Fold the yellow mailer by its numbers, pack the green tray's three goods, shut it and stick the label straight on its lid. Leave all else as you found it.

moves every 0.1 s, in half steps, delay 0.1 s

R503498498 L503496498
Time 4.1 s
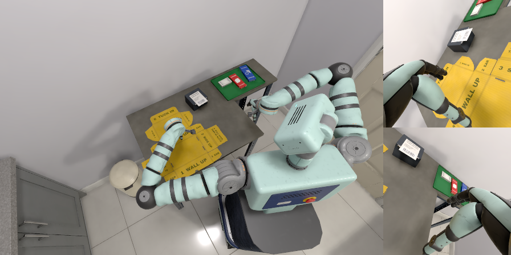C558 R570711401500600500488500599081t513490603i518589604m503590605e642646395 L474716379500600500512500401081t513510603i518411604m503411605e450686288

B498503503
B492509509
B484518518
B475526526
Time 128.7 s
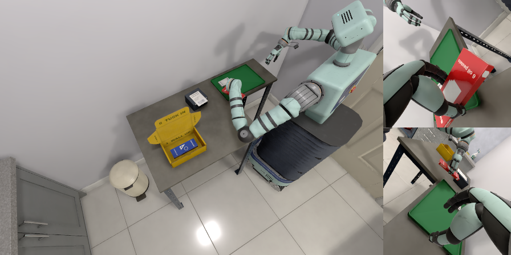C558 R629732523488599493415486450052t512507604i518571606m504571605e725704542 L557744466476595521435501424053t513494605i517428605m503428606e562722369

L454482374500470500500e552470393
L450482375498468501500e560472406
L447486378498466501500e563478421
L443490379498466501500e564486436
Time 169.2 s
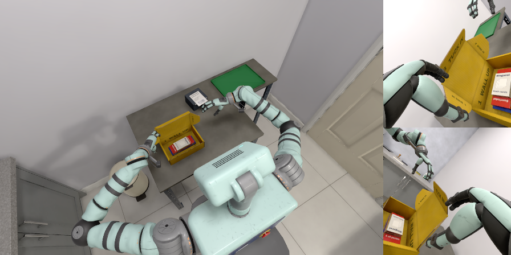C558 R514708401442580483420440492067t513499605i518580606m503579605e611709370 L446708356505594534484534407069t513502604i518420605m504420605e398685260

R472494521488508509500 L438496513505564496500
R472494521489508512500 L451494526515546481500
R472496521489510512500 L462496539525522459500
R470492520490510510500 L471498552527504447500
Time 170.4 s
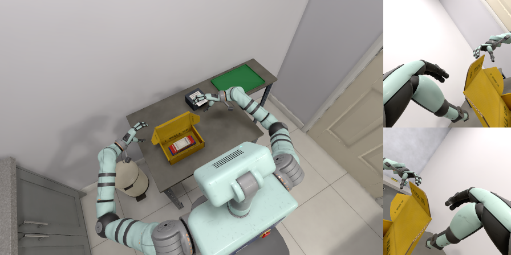C558 R501706410428567479431429512069t513499605i518580606m503580605e599715372 L429706372557566549473571435069t513502604i518420605m504420605e406709266

L503500502
R502496497
hold
hold
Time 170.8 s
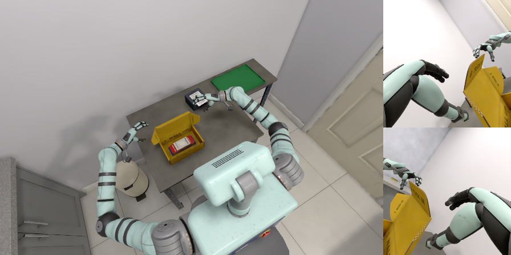C558 R501706410428567479431429512069t513499605i518580606m503580605e599715372 L430706372557566548473571435069t513502604i518420605m504420605e406709267

R478506506497500505500 L508508514504496497500
R456516510498500508500 L517520530506492494500
R448526499499502506500 L527526533
R453528481 L537526523
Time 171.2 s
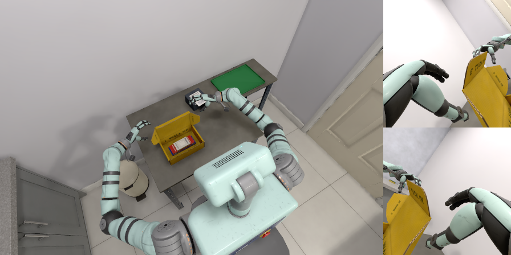C558 R496708411426564478433427513069t513499605i518580606m503580605e594717372 L431709376557564551476573436069t513502604i518420605m504420605e408712269

R468518466 L544516506
R480506457 L546504496
R480502457 L546502496e501502503
R477504467 L542504503t500499500e502502508
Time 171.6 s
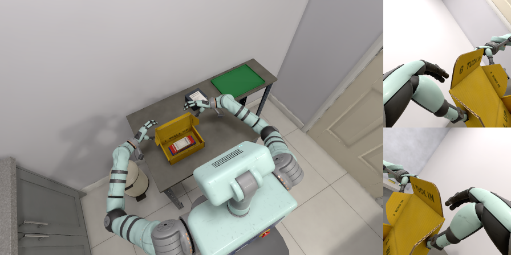C558 R488713406425563479434426514069t512498605i518580606m503580605e591721370 L440713379557564552477573436070t512502604i518420605m504420605e410715271

R483504481 L525502505t501498500e504504509
R494502490500498500500 L512500500502502501500e504504505
R505506478510488499500t502502500 L516508484505512507500t501497500e504510500
R514514462517478498500 L526516469507520516500t501497501
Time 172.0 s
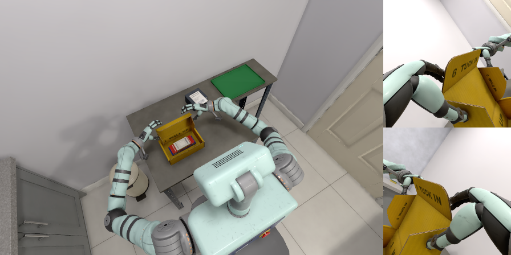C558 R485714400426564478433427512069t512498604i518580606m503580605e590722369 L446714379557564551475573437070t512502604i518420605m504420605e410715271

R515522456516480495500 L529522464504520518500
R514528458512486491500 L528528465498516515500t502498501
R515532460505492487500 L525532468494508510500
R515536465501498487500t502501500 L524536470491502509500
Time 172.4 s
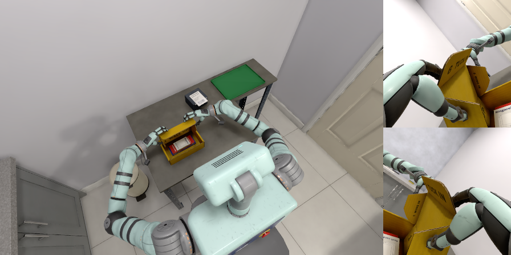C558 R488719393432569477429429496069t512499604i518580606m503580605e592724368 L451719372556569546459571442069t512501605i518419605m504420605e410717269

R513540468504496489500 L522540473491504511500
R509542471509490491500t503502501i500499500 L520542477496508511500i500501500
R507542474511488492500 L519544478498512512500
R506540476511488492500 L518540480499512513500
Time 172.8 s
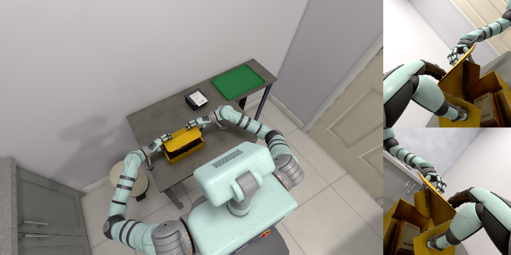C558 R491730385440577477424437489069t513498604i518580606m503580605e596725366 L456730366551577539450563441068t512501605i518420605m504420605e409717265

R505524482 L511522488
R502506492503498499500 L506506494501502503500
L504498497
Rt502503500 Lt502498500
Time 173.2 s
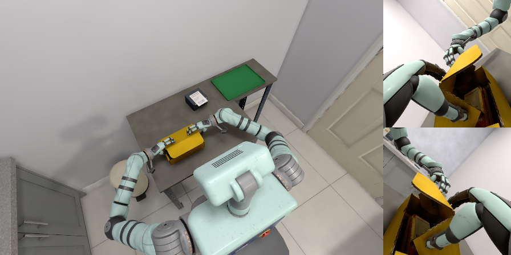C558 R492734383443579478422439482069t513498605i518580606m503580605e597727365 L457735364548579537445561443069t512501605i518420605m504420605e410719264

hold
R501492510503500495500t502502500i500501499m500501500 L500494496492498510500t502499500i500501501
R505484528511502485500i500501500e497460530 L496488491477496529500
R506478542515504481500t500501501i500502500e496446539 L493484487469492540500i500501501m500499500
R506476547516506479500t499499500i500501500m500501500 L493484487464490544500t501500500
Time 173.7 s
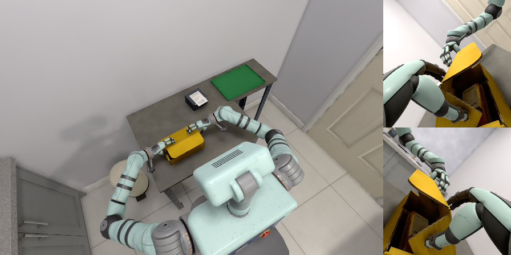C558 R492734385446582480420442481070t515498604i518580605m503580605e597723368 L457734363543584534442554440070t513502604i517418605m504420605e406711266

R496482544519504478500t498498500 L496484491464490544500t499502500m500498500
R478492536523498479500 L500480496464490544500
R463500530525492480500 L504478497464490544500t499503500i501504501m500498500
R456506526524490481500t499500500 L509478500464488544500
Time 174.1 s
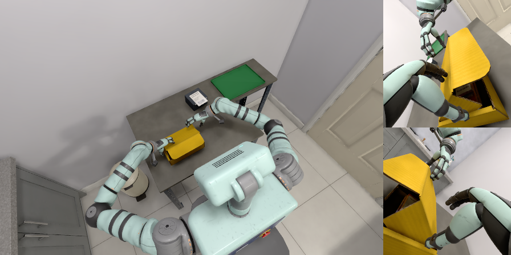C558 R491731396461592495411461475071t513498605i518581605m503581605e592712375 L455731360507599508435510425073t513503604i517416605m504419605e402690276

R455508523525492484500i500499500m500499500 L513480501467484539500
R456508521525492484500 L519480504471478532500
R454508520525490484500t500502500i500497500 L527486506475468520500t500497500m500501500
R454508520523490483500t500501500i500499500 L535492508484456505500t500488501i500506501m500504500
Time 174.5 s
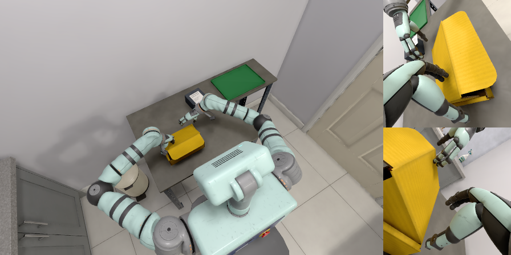C558 R482733402472596507410477464071t513497605i518581605m503581605e578707379 L456728360481597485444477420074t513504604i518418605m504417605e408676292

R454512518523492483500 L539496508492448493500t500481501i500510501m500507500
R456516512521494487500 L537498507500446488500t501473499i500516500m500511500
R463524505515496490500 L537500507509448484500t501481499
R471534491507500495500 L538500505515450481500t499510499i501495498m499500500
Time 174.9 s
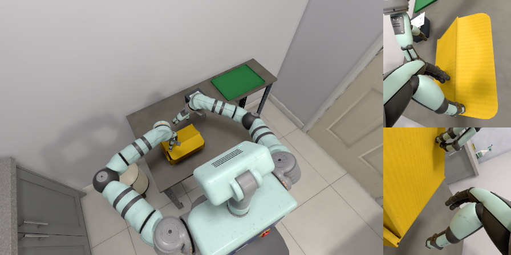C558 R472736407483596522411495455069t513499605i518579605m503581605e563702380 L463727362487594468474466410055t513492605i517426607m504422605e414670300

R476538482503504499500 L537500503516450479500t499516500i501491499m500499501
R477540483502506501500 L536502502517450477500t499515500i501490499
R482538479 L527506501527460485500i500495499
R490534474499504502500 L513514501539480499500i500498499m500500499
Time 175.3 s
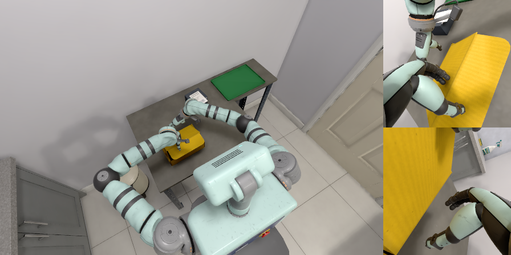C558 R466745406487595527411501455069t513499605i518580605m503581605e557705377 L472727364512597478508477403053t513492605i518426605m503426605e414671300

R497522477 L505512498538492505500i500501500
R501506487 Li500503501
R501498494 L504500497504500500500
L503500499
